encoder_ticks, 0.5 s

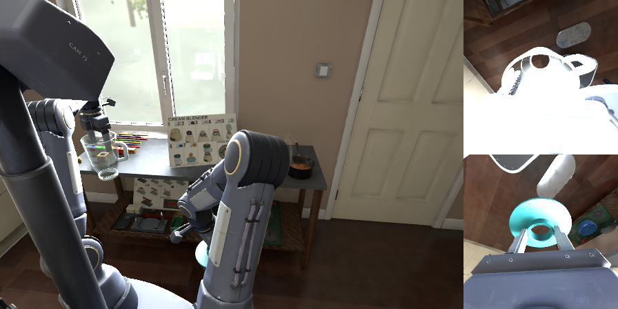R joints -34 31 10 123 -49 47 108, 342 -33 149, 23 -12 -97, 46 89 0, 55. L joints -3 18 -43 63 -4 91 137, 414 498 366, 0 0 -100, -9 -100 0, 80. Torso joints 431. Base. Camera -160 -343 811, 79 39 -48, 45 -90 0
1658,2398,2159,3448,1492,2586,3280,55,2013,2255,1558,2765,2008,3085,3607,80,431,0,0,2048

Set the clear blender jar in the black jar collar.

1658,2397,2159,3448,1491,2586,3280,45,2012,2254,1558,2764,2008,3087,3607,84,431,8,-23,2052
